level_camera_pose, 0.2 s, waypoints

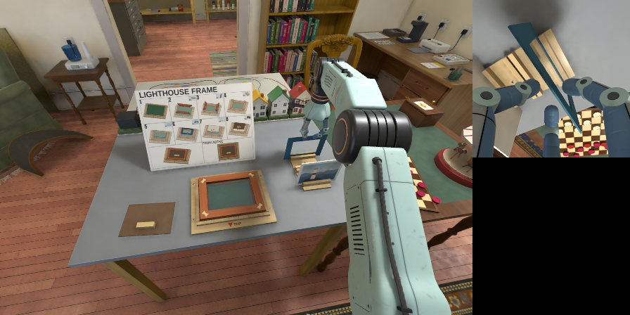R 289 519 629, 1 100 -2, 78 1 63, 30, tips 0 -23 146, 20 11 146, -20 12 146. Base. Camera 659, 0 72 69, 100 0 0
R572630407501600498578501563030t500500500i500500500m500500500 B500500500

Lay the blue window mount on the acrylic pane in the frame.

R572632407501600498578501563028t500502500i498499500m501499500
